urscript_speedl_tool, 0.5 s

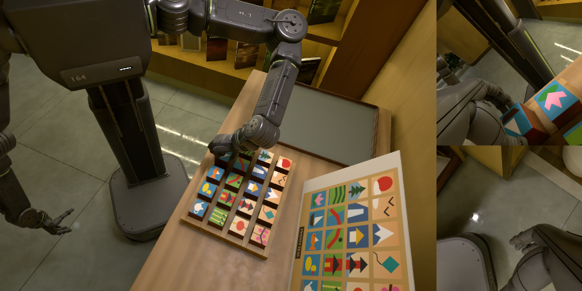R -562 1059 366, 48 61 63, -26 78 -57, 81, tips 13 -10 103, 18 89 104, 3 90 105, -11 90 102, -24 88 86. L 47 671 452, 0 100 0, 92 0 -40, 39, tips 12 -13 104, 20 -64 105, 6 -64 105, -8 -35 47, -18 -35 43. Base. Camera 1608, 4 81 59, 100 -4 0

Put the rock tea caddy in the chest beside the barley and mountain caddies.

speedl(in_tool([0.000, 0.000, 0.000, 0.00, 0.00, 0.00]), a=5) # right
rq_move(0) # right
set_thumb([0.000, 0.000, 0.000]) # right
set_index([0.000, 0.000, 0.000]) # right
set_middle([0.000, 0.000, 0.000]) # right
set_ring([0.000, 0.000, 0.000]) # right
set_little([0.000, 0.000, 0.000]) # right
speedl(in_tool([0.000, 0.000, 0.025, 0.00, 0.00, 0.00]), a=5) # left
rq_move(178) # left
set_thumb([0.000, 0.000, 0.000]) # left
set_index([0.000, 0.000, 0.000]) # left
set_middle([0.000, 0.000, 0.000]) # left
set_ring([0.000, 0.000, 0.000]) # left
set_little([0.000, 0.000, 0.000]) # left
set_base([0.000, 0.000, 0.000])
